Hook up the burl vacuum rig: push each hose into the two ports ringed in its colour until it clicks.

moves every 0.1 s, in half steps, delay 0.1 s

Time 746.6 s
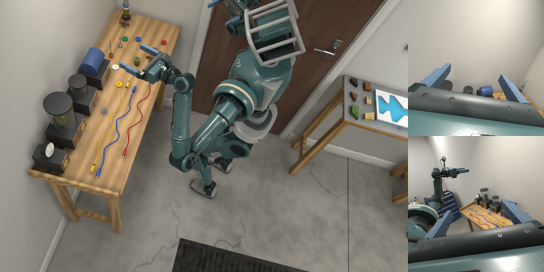C559 R559747540424507436436495576110e600813603 L476728454413506548549511587110e532788387

hold
B500501501
B501504503
B502509506
B503514509
B504519513
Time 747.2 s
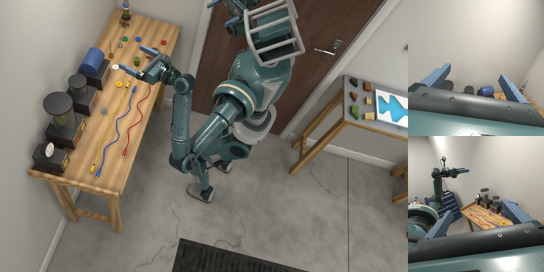C559 R557747537424507435435495576110e596813600 L475728451412506547548511587110e532788383

B505523516
B506526518
B507530520
B507533522
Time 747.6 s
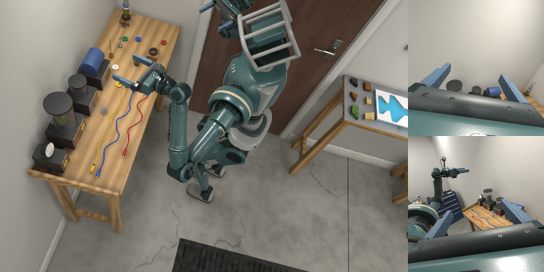C559 R548747527427507431431495572110e583813591 L470728437410506543544511589110e530788371

B508536524
B508537525
B508539526
B508539527
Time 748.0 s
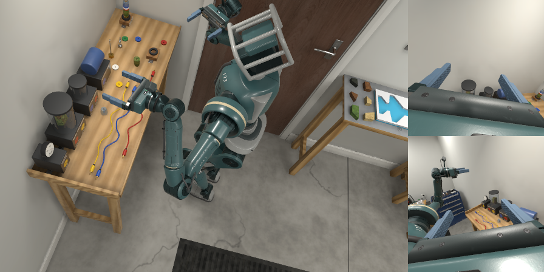C559 R535747510432507427426495567110e565813576 L464728415407506537537511592110e528788353

B508539527
B508539527
B508539526
B508537525
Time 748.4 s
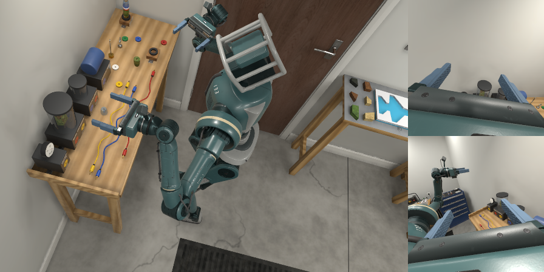C559 R523747491438507421421495561110e548813559 L460728390405506529530511595110e528788334

B508535524
B507532522
B506529520
B506526518
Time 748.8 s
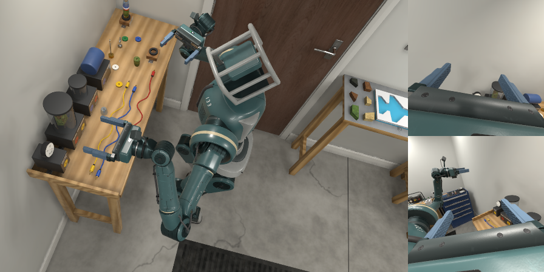C559 R513747473444507417417495556110e534813544 L457728369403506523524511597110e529788318

B505522515
B504518512
B503514509
B502509507
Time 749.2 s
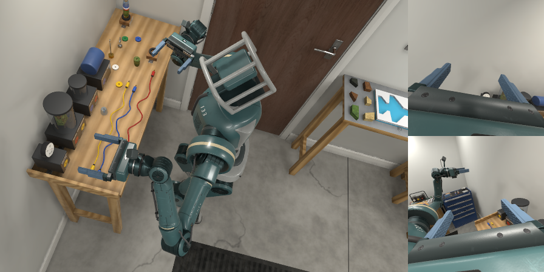C559 R508747462447507415415495552110e526813534 L456728355402506519519511597110e530788308

B501504503
hold
hold
hold
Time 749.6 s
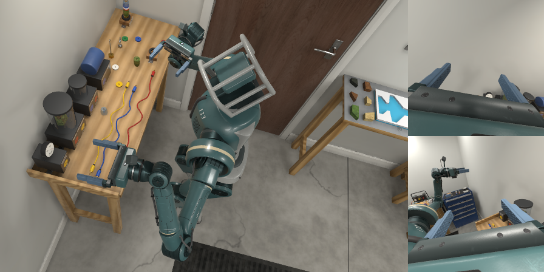C559 R507747460448507415415495552110e525813533 L456728353402506518519511598110e530788307

hold
R507508493509496495460 L502504520501512499460
R517516489517492489460 L506508544501528496460
R527526482526488481460 L510516571503546492460
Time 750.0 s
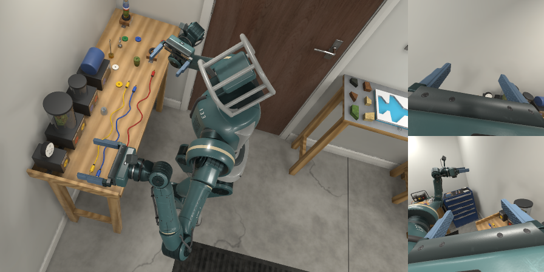C559 R508748460450511414414495550104e524810534 L456729356403507524524511596104e530788307

R537538478534486472460 L517524592504562490460
R546552475546486461460 L529528617507576490460
R550562477552488453500 L540532628509582489500
R547570480552494442500 L548534628509578489500
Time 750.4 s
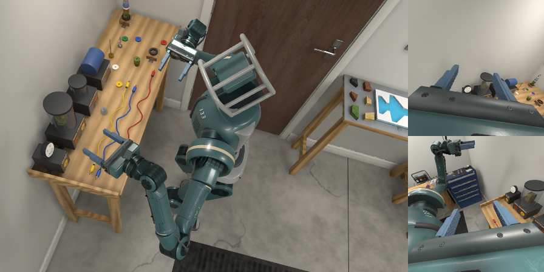C559 R516757455464545418409503542068e519794537 L461734376425511565565505575068e527790309

R539576482549506433500e484420504 L554536623507572487500
R527578485545522429500e489432500 L554540614502562484500
R516576490541536433500e497438506 L552546603496552482500
R504572496535546438500e499458504 L545550590488540479500
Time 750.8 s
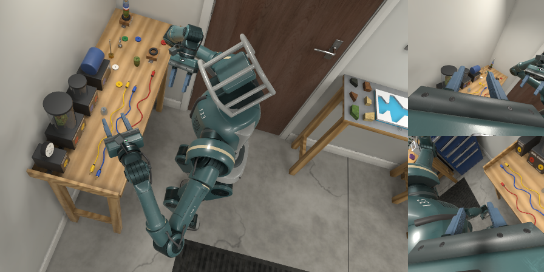C559 R523773452490581442421529554050e516779537 L471741401464515592593495537050e519791312

R493570501532556441500 L539554584482532476500e438496537
R484566504531564448500 L534554576478524471500
R477564505531568454500 L527558568475518468500
R470562509529572461500 L519560560470510465500
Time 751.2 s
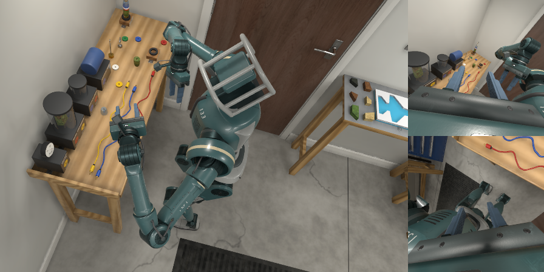C559 R521787452506593464465536587050e515775536 L479753418489531594596480518050e507790321

R464560515528576465500 L512564555467504463500
R459558520527580471500 L505566551465496458500
R454556522526580475500 L498568544463488455500
R449554527527580479500 L491570537458478454500
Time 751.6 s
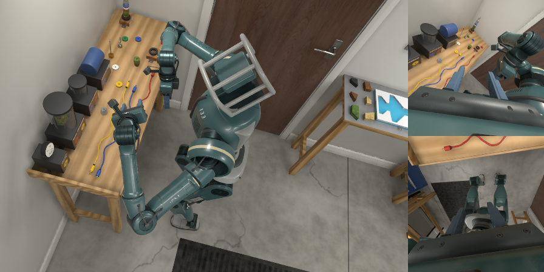C559 R514800455513597478525519595050e516776536 L480766430502554584587458525050e496786331

R444554531526580484500 L488574531456472454500
R438554540526582486500 L483580525454462452500
R434554544527582491500 L477584519451454452500
R434552547527576493500 L473586512451446455500
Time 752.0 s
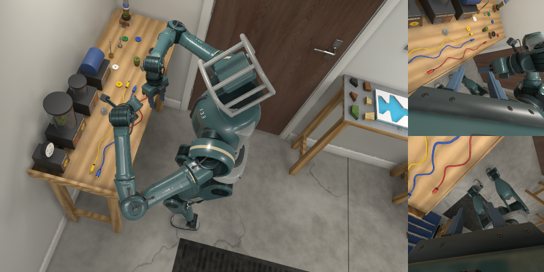C559 R502811462515598488575497566050e517776538 L477782436508576564560445558050e488782341

R434550550526570498500 L472586505451440458500
R435548554525564501500 L469584497453436462500
R438546554525558503500 L466584491453434468500
R439544555525550506500 L464584482451430475500
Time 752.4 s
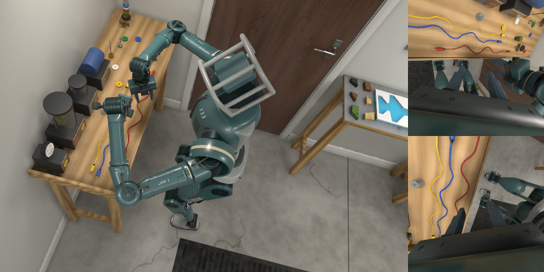C559 R488821473514599499597487521050e517777538 L471800437511591539512460591050e484781350

R444542557527542508500 L464584477452428482500
R445540558530536508500 L461582468454426489500
R448538558530530508500 L458580462452428496500
R454538558532522508500 L454576452449428505500
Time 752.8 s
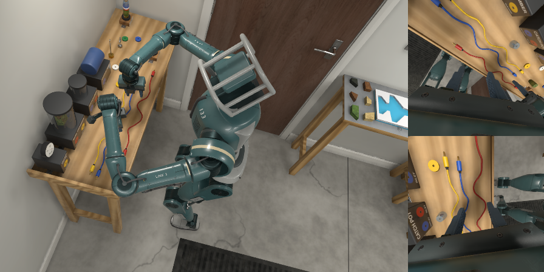C559 R476830485511598515599491489050e515778536 L463818431510599512460493591050e482781356

R461536560537516506500 L453572448447430512500e491490531
R465534562540508504500e481486468 L452566438444434523500e491480531
R469528560542504501500e478480463 L450558431443442530500e489466538
R478524560547498497500e475476454 L449548427441450537500
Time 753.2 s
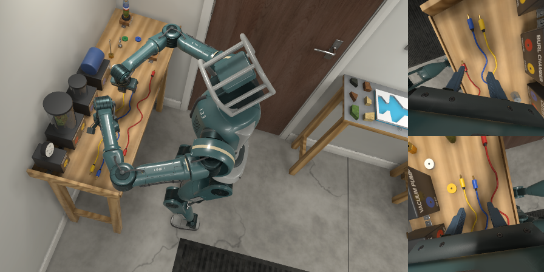C559 R467838497510592539597499478050e511776529 L453833419502597476421516559050e479777364

R485518559551496493500e471484447 L452540424441456543500e492460558
R490510554550496491500e474484444 L460530430444466543500e493464562
R498502544545496490500e478488446 L467516437448476539500
R501500533536498491500e487498460 L481512452458484529500
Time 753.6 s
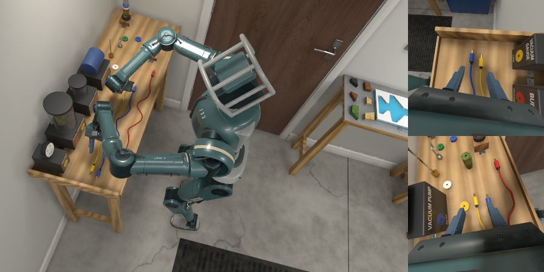C559 R465841509514572568598501479050e506772518 L444840405489578438404508527050e478772375

R502498520526498492500e489508471 L488506464470490521500
R501498510513500496500e495506486 L495502483484496510500
Re497502494
hold
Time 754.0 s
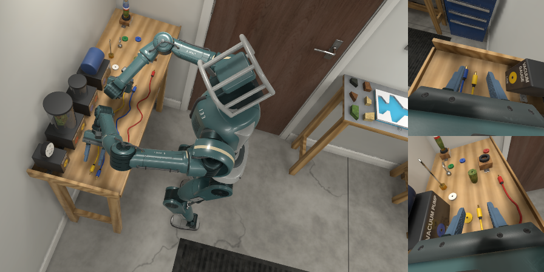C559 R465841513516560579598500480050e505773515 L442841398485564424402500520050e478774378

hold
hold
hold
R501522507500500500472 L496522501501500501472
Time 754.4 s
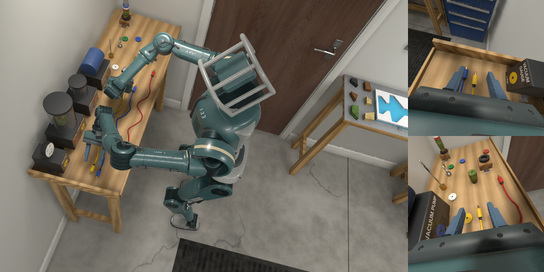C559 R465841513516560579598500480050e505774515 L442841398485564424402500520050e478774378

R504544516 L492542500
R504562518 L492558500
R502562517 L493556501
R501554510501498501500 L497552503
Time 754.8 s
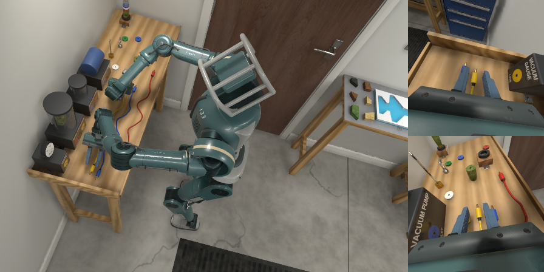C559 R465850516516560579598500480024e505780515 L440850398485564425402500520023e478780381

R501542504 L499540501
R500524500 L500524500
R500510500
hold
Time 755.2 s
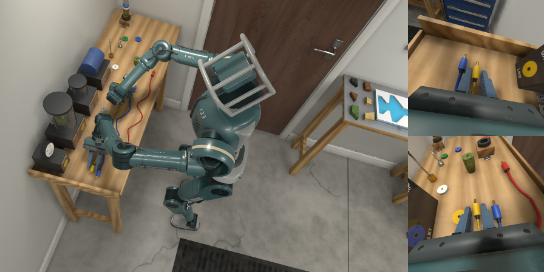C559 R466858517515559579598500481023e505784513 L440857399484564425402500520022e478784383

R500502500500500500478 L500500500500500500478
hold
hold
hold
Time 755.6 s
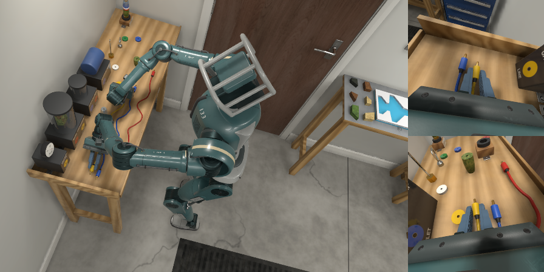C559 R466858516515559579598500481015e505784513 L440857399484564425402500520014e478784383

R497498500 L499496499500502500500
R496478496497494500500 L494476494500508500500
R492454489497486500500 L493454487500514500500
R488438479500474500500 L491440479500524500500
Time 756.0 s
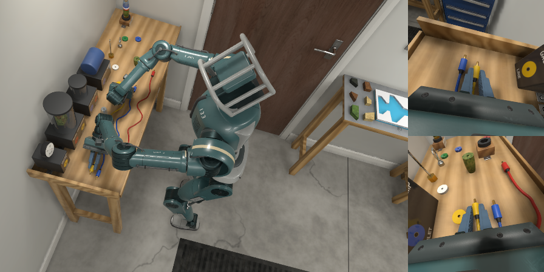C559 R465855516513560579599500484014e505780515 L439854398481564425403500524013e478780380

R486438469501466499500 L486440471500534500500
R482448461501462499500 L484450471500538500500
R481460457500460500500 L485460476500540500500
R480470453500458500500 L486472480499540499500
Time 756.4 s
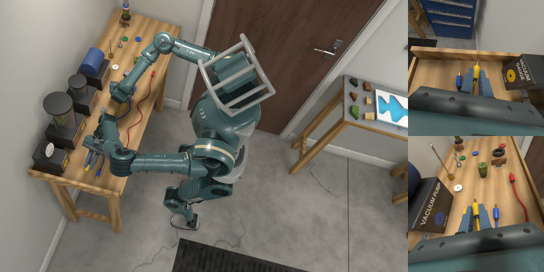C559 R462843509494559580600500508014e505771515 L437842392464564432411499546013e479769367

R480476450500460500500 L488478484500540500500
R479482443500460500500 L489484486500540500500
R479488440500460500500 L490486490500540500500
R479492437500460500500 L490492496500538500500e518498447
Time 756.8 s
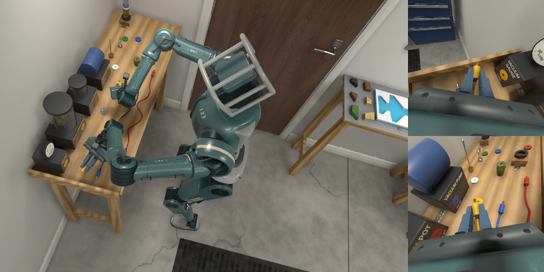C559 R458839498471560575593500537014e505766512 L434838389446563445429500570013e482764357

R476494434500460500500 L489494500500540500500
R475498430500460500500 L490500501500540500500
R476500426500460500500 L491500503500540500500
R476504423500460500500e494492467 L493504507501540499500e524512450
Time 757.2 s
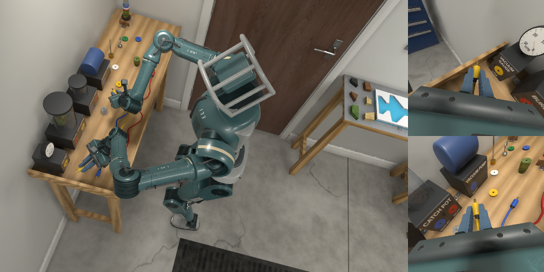C559 R453838484451560563579500562014e504765507 L432837389432563462451500587013e486763347

R475506422500460500500e495494466 L491506508501540499500e524518450
R472510419500460500500e495500469 L493512510500540500500e525520451
R473514420500460500500e495508472 L494514514501540501500e525526457
R472518419499460501500e495510469 L493516518501540501500e525530459
